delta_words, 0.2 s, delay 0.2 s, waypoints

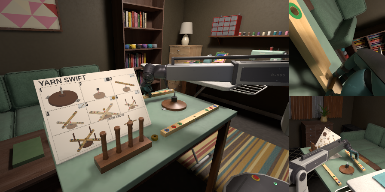R 29 353 951, 37 90 24, -55 0 84, 24, tips 17 29 121, 21 69 124, 3 68 123, -13 61 120, -27 61 108. Base. Camera 400, 0 36 93, 100 0 0

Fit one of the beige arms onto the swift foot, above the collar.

R right 73 up 45 near 17 cw 1 close 14t502532484i499484497m501487495r500500500l500501500 B500500500
